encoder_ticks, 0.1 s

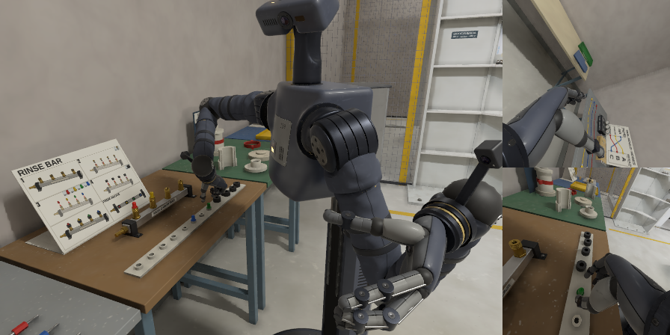R joints 82 63 -123 133 -114 106 46, 281 -381 64, 25 -30 -92, -77 -64 0, 24, tips 15 20 124, 15 74 126, 6 44 74, -10 40 66, -21 39 60. L joints -16 10 104 143 88 -85 84, 221 495 362, 95 -30 5, -29 -90 33, 96, tips 15 12 123, 21 -106 124, 4 -106 125, -13 -107 122, -28 -104 102. Torso joints 734. Base. Camera 385 766 575, -22 -92 -33, -97 25 -3
2981,2765,651,3556,750,3259,2566,24,15,20,124,15,74,126,6,44,74,-10,40,66,-21,39,60,1867,2157,3227,3674,3048,1083,3008,96,15,12,123,21,-106,124,4,-106,125,-13,-107,122,-28,-104,102,734,0,0,2048

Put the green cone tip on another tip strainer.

2977,2763,650,3555,748,3255,2568,23,15,19,124,15,73,126,6,44,75,-10,40,66,-21,39,60,1867,2157,3227,3674,3048,1083,3008,96,15,12,123,21,-106,124,4,-106,125,-13,-107,122,-28,-104,102,734,0,0,2048
